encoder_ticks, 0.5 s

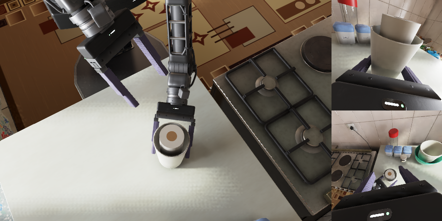R joints -26 9 -15 98 -12 34 -8, 636 -134 408, 65 24 -72, 35 -94 0, 82. L joints -26 70 -18 89 -26 -42 12, 706 -115 84, 73 -58 -36, -62 -79 0, 90. Torso joints 582. Camera 901 -243 936, -34 20 -92, 51 86 0
1757,2151,1882,3162,1914,2440,1954,82,1747,2844,1839,3063,1749,1571,2181,90,582

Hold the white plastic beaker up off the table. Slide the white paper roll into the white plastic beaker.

1757,2151,1882,3162,1914,2440,1954,82,1747,2846,1839,3061,1748,1572,2181,110,582
